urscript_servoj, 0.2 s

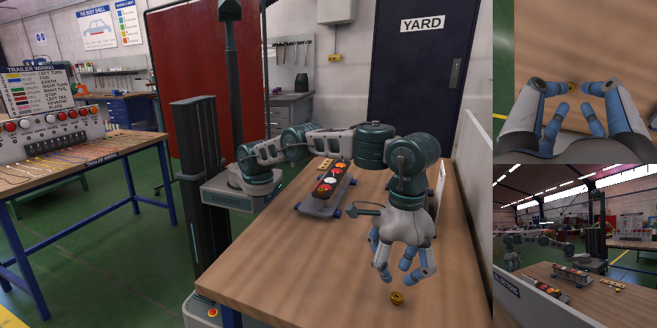R joints 43 -12 59 31 -7 91 -83, 639 -375 80, 0 0 -100, 51 86 0, 38, tips 0 -28 157, 28 0 158, 0 29 157, -29 0 158. Torso joints 536. Base. Camera 625 -943 524, -48 81 -35, 87 48 -7
servoj([0.7508, -0.2158, 1.0221, 0.5430, -0.1171, 1.5800, -1.4564])
rq_move(195)
set_thumb([0.000, -0.028, 0.157])
set_index([0.028, 0.000, 0.158])
set_middle([0.000, 0.029, 0.157])
set_ring([-0.029, 0.000, 0.158])
set_torso([0.536])
set_base([0.000, 0.000, 0.0000])

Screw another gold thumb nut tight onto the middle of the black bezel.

servoj([0.7380, -0.2002, 1.0208, 0.5431, -0.1078, 1.5805, -1.4662])
set_thumb([0.000, -0.027, 0.157])
set_index([0.028, 0.000, 0.157])
set_ring([-0.028, 0.000, 0.157])
set_base([0.000, 0.000, -0.0003])
